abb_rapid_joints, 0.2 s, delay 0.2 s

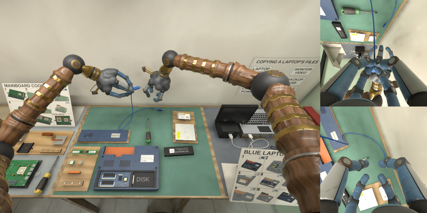R joints 22 83 -94 79 88 -65 123, 805 44 227, 12 32 -94, 40 -88 -25, 43, tips 0 -31 178, 31 0 178, 0 31 179, -32 0 178. L joints 58 61 -73 103 92 -73 -87, 726 164 330, 20 -70 -68, 61 63 -47, 4, tips 0 11 177, 9 0 177, 2 -12 178, -11 1 177. Torso joints 438. Base. Camera 118 3 862, 68 0 -73, 0 -100 0
T_ROB_R: MoveAbsJ [22.2,83.0,-94.0,78.8,88.3,-64.9,123.1], vmax, fine, tool0;
T_ROB_R: g_MoveTo 42.9;
T_ROB_R: Set_thumb [0.0,-31.2,178.5];
T_ROB_R: Set_index [31.4,-0.5,178.4];
T_ROB_R: Set_middle [0.0,31.3,178.8];
T_ROB_R: Set_ring [-31.8,-0.2,178.4];
T_ROB_L: MoveAbsJ [58.2,61.4,-72.5,103.4,92.2,-73.3,-87.0], vmax, fine, tool0;
T_ROB_L: g_MoveTo 3.5;
T_ROB_L: Set_thumb [0.0,11.2,177.0];
T_ROB_L: Set_index [8.5,0.2,176.5];
T_ROB_L: Set_middle [1.6,-12.0,178.0];
T_ROB_L: Set_ring [-10.6,1.3,176.9];
Set_torso [437.6];
Set_base [0.0,0.0,0.0];

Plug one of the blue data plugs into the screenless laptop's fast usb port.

T_ROB_R: MoveAbsJ [31.3,74.9,-81.1,83.9,104.2,-60.8,125.3], vmax, fine, tool0;
T_ROB_R: Set_index [31.1,-0.5,178.4];
T_ROB_R: Set_middle [0.0,31.4,178.8];
T_ROB_R: Set_ring [-31.4,-0.2,178.4];
T_ROB_L: MoveAbsJ [56.6,58.7,-69.2,91.4,102.8,-77.7,-103.4], vmax, fine, tool0;
T_ROB_L: g_MoveTo 0.0;
T_ROB_L: Set_thumb [0.0,-0.8,169.8];
T_ROB_L: Set_index [-10.4,0.3,164.4];
T_ROB_L: Set_middle [-0.4,9.0,164.5];
T_ROB_L: Set_ring [8.8,0.3,164.4];
